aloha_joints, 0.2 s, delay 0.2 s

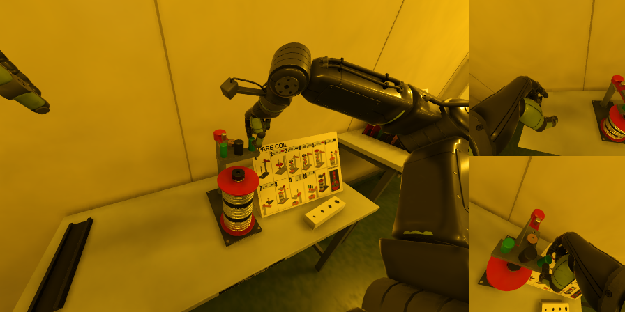R joints 127 57 -94 114 86 -91 65, 447 -244 363, 0 1 -100, 99 -17 0, 7, tips 17 31 107, 18 61 108, 6 45 63, -10 43 56, -22 42 51. L joints 147 36 -80 103 102 -104 101, 359 100 550, 22 -30 -93, -90 -42 -8, 29, tips 15 -16 125, 15 -77 125, 6 -43 74, -10 -41 66, -21 -39 60. Torso joints 339. Base. Head -23 34. Camera 102 -36 587, 76 -33 -55, -40 -92 0
[2.559, 0.624, -1.405, 1.801, 1.778, -1.809, 1.760, 0.30, 0.015, -0.016, 0.125, 0.015, -0.077, 0.125, 0.006, -0.043, 0.074, -0.010, -0.041, 0.066, -0.021, -0.039, 0.060, 2.224, 1.003, -1.648, 1.998, 1.501, -1.593, 1.139, 0.07, 0.017, 0.031, 0.107, 0.018, 0.061, 0.108, 0.006, 0.045, 0.063, -0.010, 0.043, 0.056, -0.022, 0.042, 0.051, 0.339, 0.000, 0.000, 0.000, -0.409, 0.588]

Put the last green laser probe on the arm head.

[2.559, 0.624, -1.405, 1.801, 1.778, -1.809, 1.760, 0.30, 0.015, -0.016, 0.125, 0.015, -0.077, 0.125, 0.006, -0.043, 0.074, -0.010, -0.041, 0.066, -0.021, -0.039, 0.059, 2.224, 1.000, -1.646, 1.990, 1.502, -1.595, 1.133, 0.00, 0.017, 0.037, 0.105, 0.019, 0.052, 0.103, 0.006, 0.044, 0.063, -0.011, 0.042, 0.056, -0.022, 0.042, 0.051, 0.339, 0.000, 0.000, 0.000, -0.409, 0.588]
